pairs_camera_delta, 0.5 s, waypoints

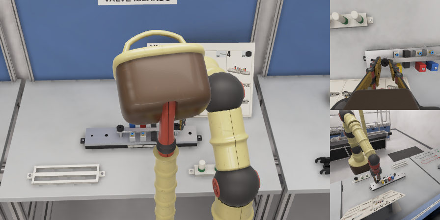R 42 46 1754, -2 70 71, -100 1 -3, 26. Base. Camera 1386, 1 -70 -72

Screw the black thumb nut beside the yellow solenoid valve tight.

position x=+0 y=-1 z=+0 rotation rx=-0.8 ry=+38.2 rz=+39.0 grip=-8 | base forward=+0 left=+0 turn_left=+0.0
